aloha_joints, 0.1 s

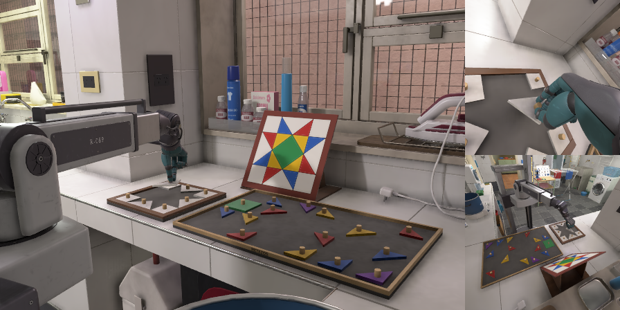R joints -7 88 106 13 -53 -23, 725 127 939, 0 -1 -100, 91 42 -1, 3, tips 15 39 121, 23 63 123, 7 52 122, -8 30 70, -17 31 62. Torso joints 665. Base. Camera -388 -659 1307, 87 44 -21, 44 -90 -3
[-0.116, 1.528, 0.106, 0.229, -0.924, -0.402, 0.04, 0.015, 0.039, 0.121, 0.023, 0.063, 0.123, 0.007, 0.052, 0.122, -0.008, 0.030, 0.070, -0.017, 0.031, 0.062, 0.665, 0.000, 0.000, 0.000]

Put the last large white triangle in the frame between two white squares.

[-0.175, 1.522, 0.119, 0.274, -0.928, -0.461, 0.00, 0.015, 0.042, 0.120, 0.023, 0.060, 0.122, 0.006, 0.052, 0.122, -0.008, 0.030, 0.069, -0.016, 0.031, 0.063, 0.665, 0.000, 0.000, 0.000]
